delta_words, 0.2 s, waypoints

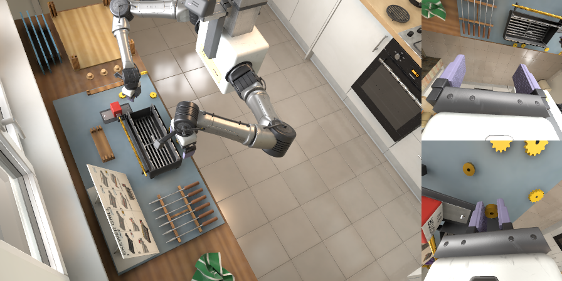R -176 1515 1044, 0 100 1, 44 -1 90, 23. L 67 1063 558, 0 100 0, -47 0 89, 94. Base. Camera 2454, 14 87 47, 99 -16 0

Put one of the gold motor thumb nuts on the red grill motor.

R left 10 up 19 near 39 ccw 9 close 22 L right 0 B500500500
